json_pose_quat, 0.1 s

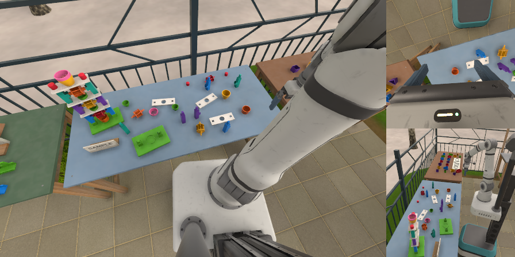R 338 -266 326, 0 0 -100, -1 100 0, 110. Base. Camera -7 150 806, 48 -4 -87, -8 -100 0
{"arm": {"position": [0.338, -0.266, 0.326], "rotation": [0.001, 0.005, -1.000, 0.001], "gripper": 0.110}, "base": [0.000, 0.000, 0.000]}

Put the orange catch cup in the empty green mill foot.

{"arm": {"position": [0.334, -0.269, 0.326], "rotation": [0.000, 0.004, -1.000, 0.000]}, "base": [0.001, -0.002, 0.095]}
